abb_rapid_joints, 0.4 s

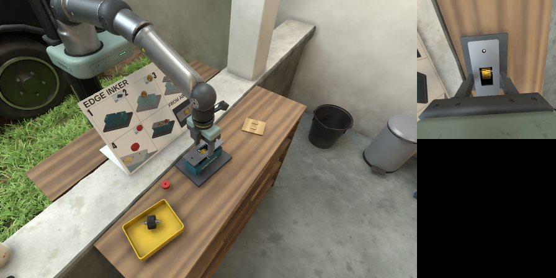R joints 6 74 4 43 -5 63 -85, 753 -53 93, 0 0 -100, 99 -13 0, 57. Torso joints 564. Base. Camera 1079 -460 732, -40 53 -75, 80 60 0
MoveAbsJ [5.8,74.2,4.5,42.5,-5.0,63.4,-85.1], vmax, fine, tool0;
g_MoveTo 57.0;
Set_torso [564.4];
Set_base [0.0,0.0,0.0];

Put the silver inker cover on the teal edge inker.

MoveAbsJ [5.8,74.7,4.5,42.4,-5.1,63.0,-85.1], vmax, fine, tool0;
g_MoveTo 47.1;
